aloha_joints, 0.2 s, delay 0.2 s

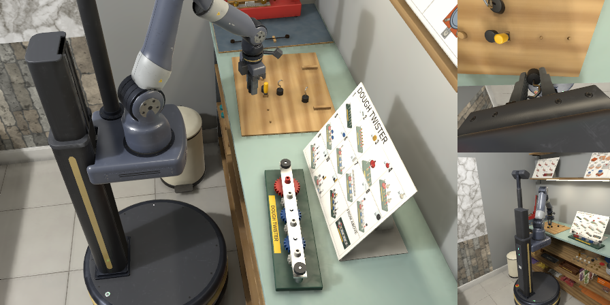R joints -25 31 100 1 49 9, 418 169 98, 0 1 -100, 26 -96 -1, 24. Torso joints 503. Base. Camera 192 -1176 1162, 7 70 -71, 99 -12 -2
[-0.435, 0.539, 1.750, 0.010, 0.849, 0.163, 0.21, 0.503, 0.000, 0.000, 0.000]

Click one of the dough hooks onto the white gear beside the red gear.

[-0.180, 0.489, 1.824, 0.005, 0.826, -0.002, 0.00, 0.503, 0.000, 0.000, 0.000]
